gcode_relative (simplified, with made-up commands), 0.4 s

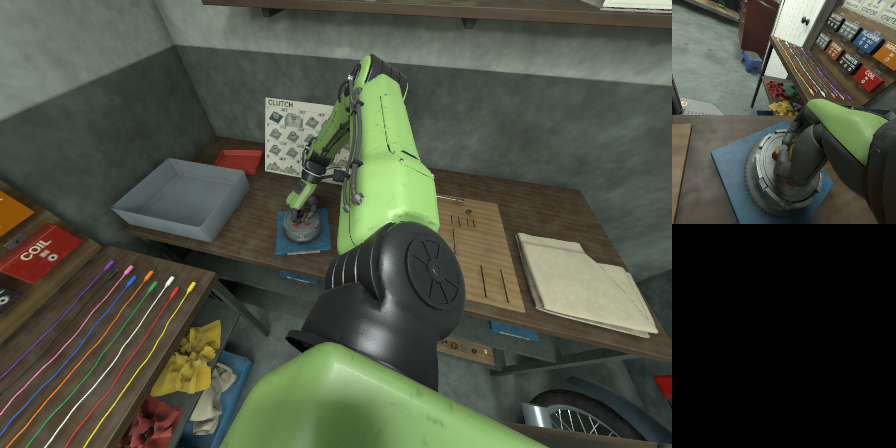R 363 -456 92, -12 7 -99, 45 89 1, 2, tips 18 33 107, 19 55 108, 7 45 65, -10 42 58. Base. Head -66 52. Camera 80 -69 673, 25 -56 -79, -91 -41 0

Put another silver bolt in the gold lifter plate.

G91 G1 X0.4 Y0.0 Z0.0 A0.0 B0.0 C0.0 S10.8
M100 (thumb) 0.0 -3.7 0.2
M100 (index) -0.9 8.0 0.1
M100 (middle) 0.0 -1.0 3.9
M100 (ring) 0.0 -1.5 4.5
